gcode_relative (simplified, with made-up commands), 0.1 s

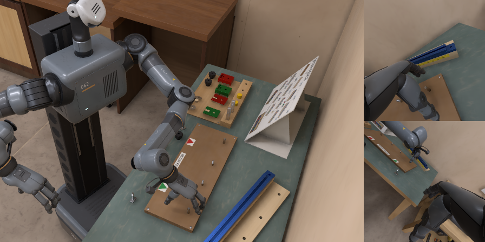R 339 -420 183, 0 0 -100, 91 42 0, 96, tips 17 -13 122, 29 106 123, 6 107 125, -18 107 121. L 634 -66 57, 0 0 -100, -87 -50 0, 96, tips 17 13 122, 29 -104 124, 6 -107 125, -13 -40 67. Camera 1068 -648 1179, -45 55 -70, 74 67 6

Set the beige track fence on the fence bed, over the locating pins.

T2 G91 G1 X5.2 Y5.0 Z9.9 A0.0 B0.0 C-1.0 S77.5
T2 M100 (thumb) 0.0 -5.3 0.1
T2 M100 (index) -0.1 5.7 0.2
T2 M100 (middle) 0.0 5.1 0.0
